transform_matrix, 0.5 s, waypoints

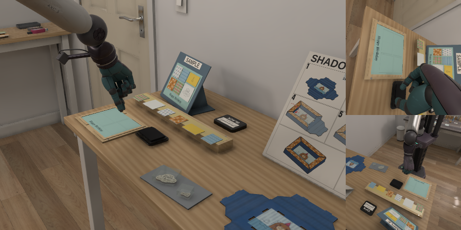R 518 272 112, 20 -35 -92, 28 92 -28, 9, tips 15 29 125, 15 64 126, 6 43 75, -10 40 66, -21 39 59. Base. Camera 421 -691 533, 22 88 -43, 97 -26 -2
matrix: -0.937 0.283 0.203 0.518 0.202 0.917 -0.345 0.272 -0.284 -0.283 -0.916 0.112; gripper: 0.009; thumb: 0.015 0.029 0.125; index: 0.015 0.064 0.126; middle: 0.006 0.043 0.075; ring: -0.010 0.040 0.066; little: -0.021 0.039 0.059
base: 0.000 0.000 0.000

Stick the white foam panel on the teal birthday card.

matrix: -0.664 0.625 0.412 0.559 0.680 0.733 -0.016 0.347 -0.312 0.270 -0.911 0.090; gripper: 0.010; thumb: 0.015 0.029 0.124; index: 0.015 0.063 0.125; middle: 0.006 0.043 0.074; little: -0.021 0.039 0.060
